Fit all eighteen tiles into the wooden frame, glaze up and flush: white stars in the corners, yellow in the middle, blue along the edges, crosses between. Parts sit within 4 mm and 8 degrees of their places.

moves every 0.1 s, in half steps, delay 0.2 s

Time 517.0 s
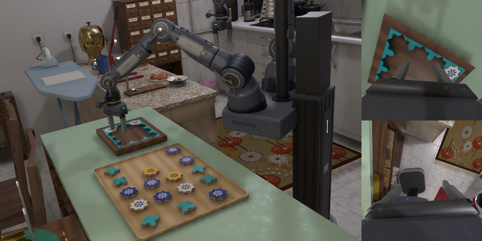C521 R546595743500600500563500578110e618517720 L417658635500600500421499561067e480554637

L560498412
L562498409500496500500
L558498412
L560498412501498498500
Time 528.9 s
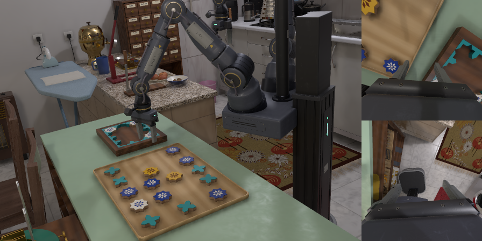C521 R546595743500600500563500578110e618517720 L451657603500600500422500563067e492533616

L502498395500498500500
L504498391
L504498391
L505498394
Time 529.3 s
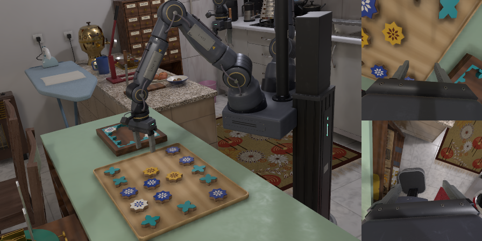C521 R546595743500600500563500578110e618517720 L452657580500600500421500562067e491534604

L504500396497498501500
L503500398
L504498396500498500500
L504496391
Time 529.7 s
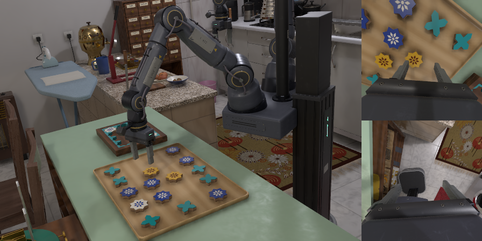C521 R546595743500600500563500578110e618517720 L452658556500600500421500561067e489539593

L506498392500498500500
L505498394
L503498398
L504498402499498502500
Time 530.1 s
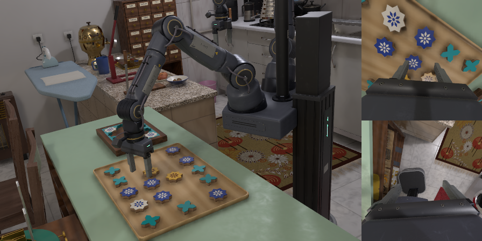C521 R546595743500600500563500578110e618517720 L452657533501600500420500560067e487546581

L506500407
L505502420
L503506434
L504510454
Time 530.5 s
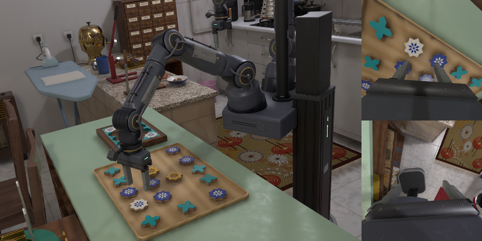C521 R546595743500600500563500578110e618517720 L453658512500600500420500559067e487556570

L503512473
L500508489
L502502496
hold
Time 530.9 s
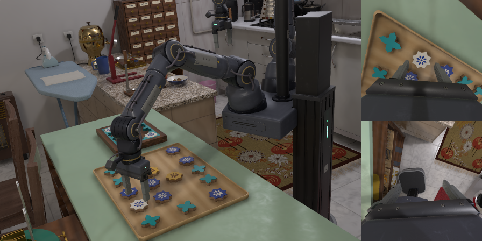C521 R546595743500600500563500578110e618517720 L453660503500600500420500560067e487564563

hold
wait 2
L501496503
hold
hold
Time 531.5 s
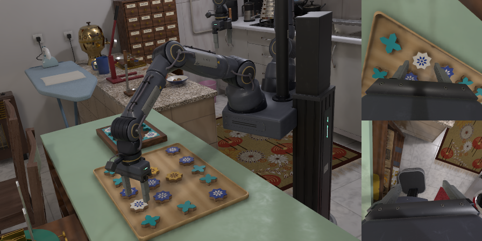C521 R546595743500600500563500578110e618517720 L453660503500600500420500559067e487565563

hold
L502516501500498500500
L502530501
L502530501
L502522501
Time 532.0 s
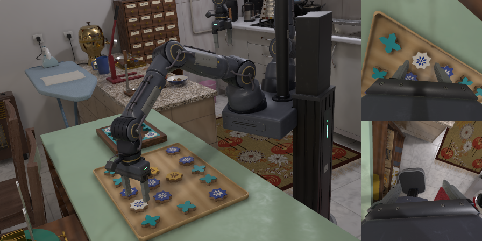C521 R546595743500600500563500578110e618517720 L453662503500600500419500559067e487565563

L502514501
L504508502
hold
L503498499
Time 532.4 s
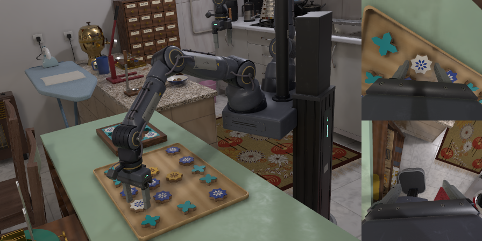C521 R546595743500600500563500578110e618517720 L453667503500600500419500559067e486569562

L503498499500500500496
hold
hold
hold
L502498501500500500496
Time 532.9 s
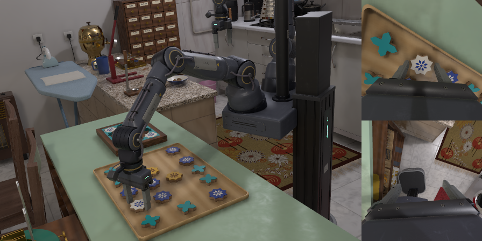C521 R546595743500600500563500578110e618517720 L453668503500600500419500559067e486569562

hold
L502498501500500500496
hold
L502498501500500500496
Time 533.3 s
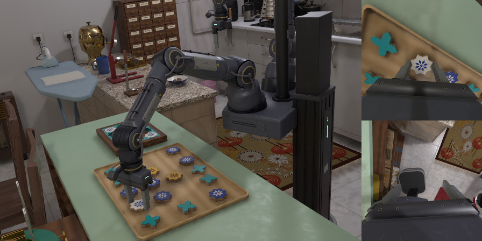C521 R546595743500600500563500578110e618517720 L453668503500600500419500559059e486569562

hold
hold
hold
L502480501
L501462503
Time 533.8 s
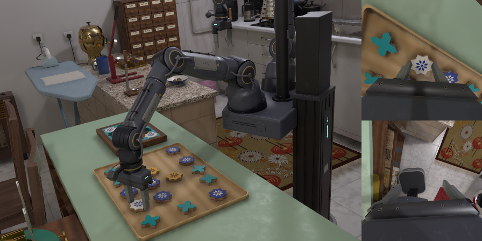C521 R546595743500600500563500578110e618517720 L453668503500600500419500559056e486569562

L499448513
L494446530e498458532
L486460561
L479480589500502500500
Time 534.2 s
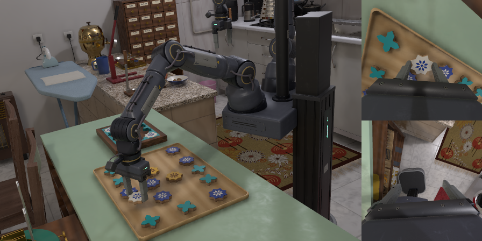C521 R546595743500600500563500578110e618517720 L452660505500600500419500559056e486564564

L475492602
L474496604
L474498606
L474498604500502500500
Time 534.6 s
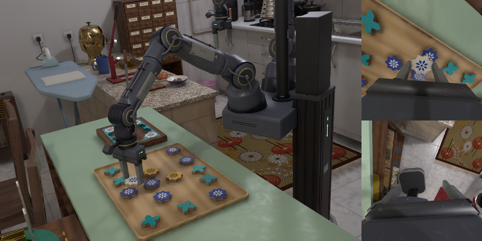C521 R546595743500600500563500578110e618517720 L447656524500600500420500559056e485554575

L474496604
L474496604
L474498606
L474498606502502501500
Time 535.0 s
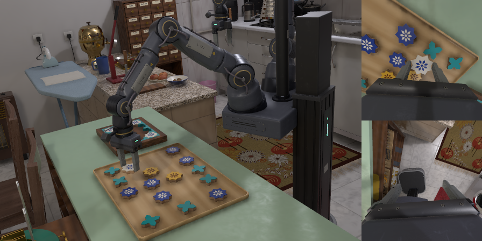C521 R546595743500600500563500578110e618517720 L441656547500600499420501560056e484547587

L474498604
L475498609
L475498607500502500500
L474498604
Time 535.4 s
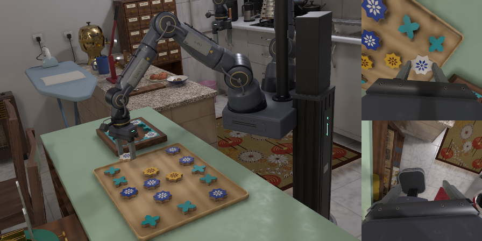C521 R546595743500600500563500578110e618517720 L435656570500600500421500561056e483543599

L474498606
L474498606500502500500
L475498602
L476498596
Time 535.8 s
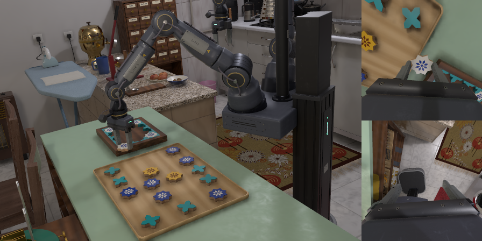C521 R546595743500600500563500578110e618517720 L429656594500600500421500561056e482543611

L481502579502502501500
L485506563
L490510546
L495512528
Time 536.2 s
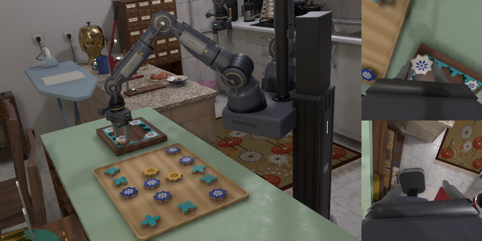C521 R546595743500600500563500578110e618517720 L424657613500600500422500563056e481545622

L498508510
hold
hold
hold
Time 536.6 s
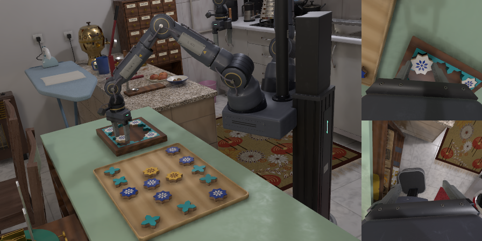C521 R546595743500600500563500578110e618517720 L422659618500600500422500563056e480548625

L502498501
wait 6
L503498497
hold
L503498499
hold
hold
